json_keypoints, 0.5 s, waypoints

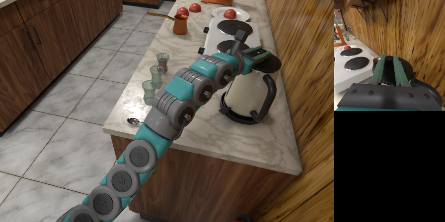R 79 -732 1140, 10 -99 -9, -99 -10 -6, 23. Camera -269 -149 1489, 57 -38 -72, -52 -85 4
{"arm": {"points": [66.6, -613.5, 1150.2, 100.5, -730.3, 1141.1, 57.5, -734.5, 1138.4]}}

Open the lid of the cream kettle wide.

{"arm": {"points": [54.0, -610.2, 1159.5, 92.6, -725.6, 1158.8, 52.4, -731.6, 1151.0]}}
